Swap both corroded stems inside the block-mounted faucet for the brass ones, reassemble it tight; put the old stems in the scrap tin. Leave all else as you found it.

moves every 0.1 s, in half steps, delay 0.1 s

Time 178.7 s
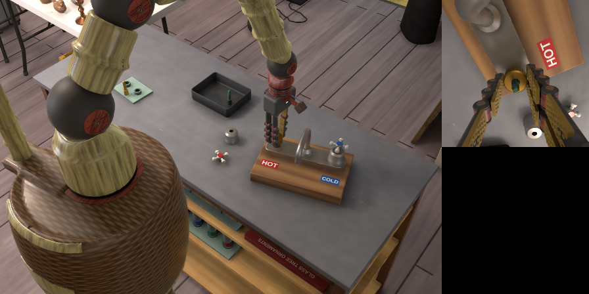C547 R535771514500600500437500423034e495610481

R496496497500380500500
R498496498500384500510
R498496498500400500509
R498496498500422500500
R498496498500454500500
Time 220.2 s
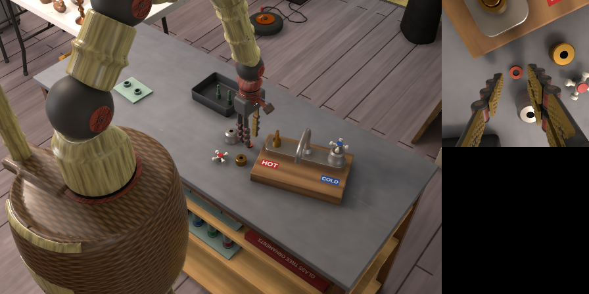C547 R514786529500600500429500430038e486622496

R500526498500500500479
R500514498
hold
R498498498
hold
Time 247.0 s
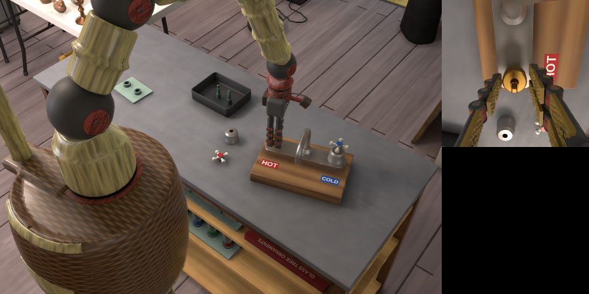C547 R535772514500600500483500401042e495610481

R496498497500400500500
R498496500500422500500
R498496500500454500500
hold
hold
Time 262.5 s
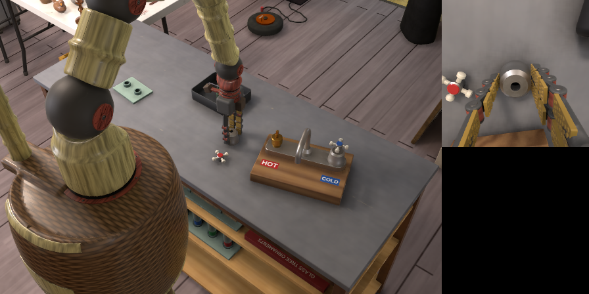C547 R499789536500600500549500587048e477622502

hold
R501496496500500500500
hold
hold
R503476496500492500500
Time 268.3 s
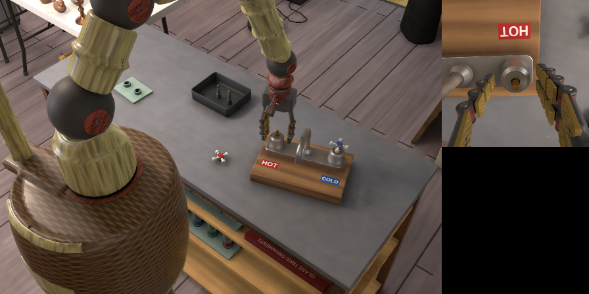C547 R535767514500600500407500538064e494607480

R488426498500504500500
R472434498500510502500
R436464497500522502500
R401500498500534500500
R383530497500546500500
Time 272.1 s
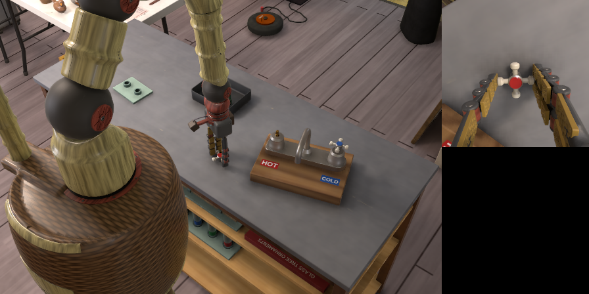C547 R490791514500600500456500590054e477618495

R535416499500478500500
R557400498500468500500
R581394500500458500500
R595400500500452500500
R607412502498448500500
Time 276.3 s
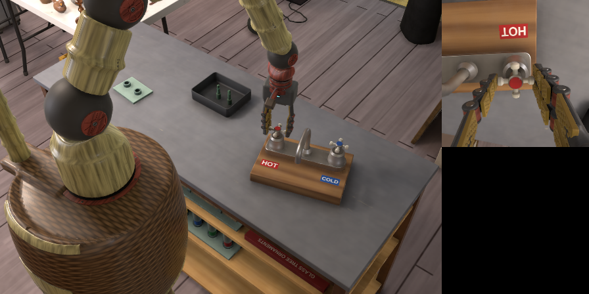C547 R535763514500600500408500539054e493604479

hold
R498498498
hold
R498494498
hold
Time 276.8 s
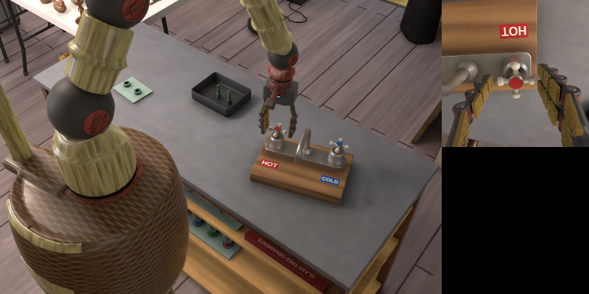C547 R535764514500600500408500539071e493604479

hold
hold
R498480500
R498460500
R496436497
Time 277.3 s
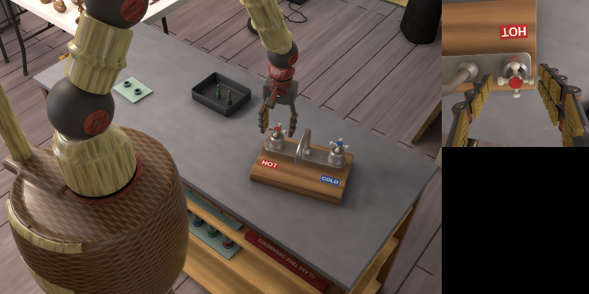C547 R535760514500600500408500539071e492601478

R491424491
R483408475
R474402460
R465408446
R460424440
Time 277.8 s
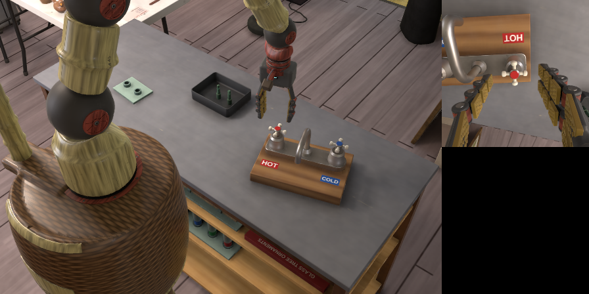C547 R531739507500600501408500539071e482584468

R467456449
R477482464
R488500482
R495500493
hold
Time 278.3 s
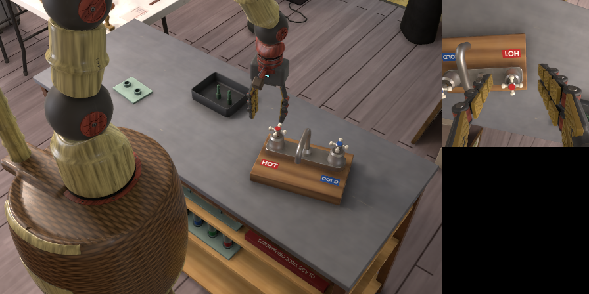C547 R526734500500600501408500539071e478578463

hold
hold
hold
hold
hold
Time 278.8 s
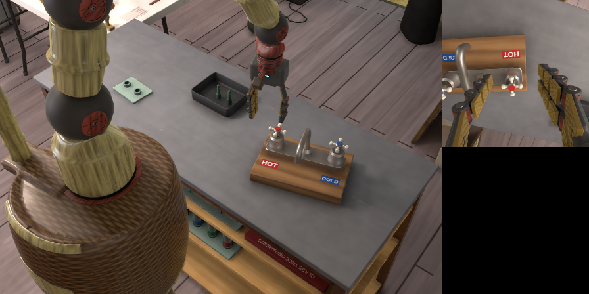C547 R525733500500600500408500539071e477578462

R498496498
hold
hold
hold
hold
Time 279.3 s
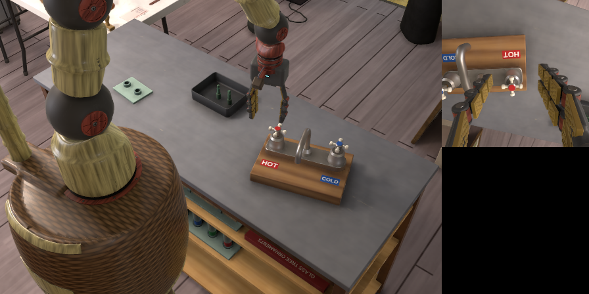C547 R525733499500600500408500539071e477578462

hold
hold
hold
hold
hold
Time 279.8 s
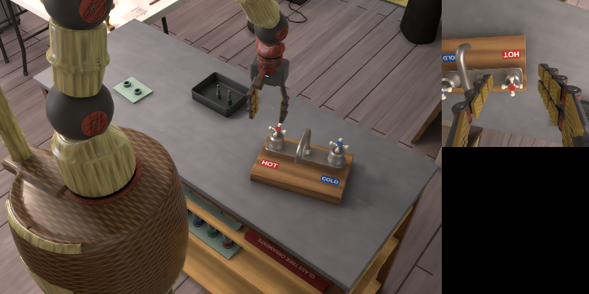C547 R525733499500600500408500539071e477578462

done
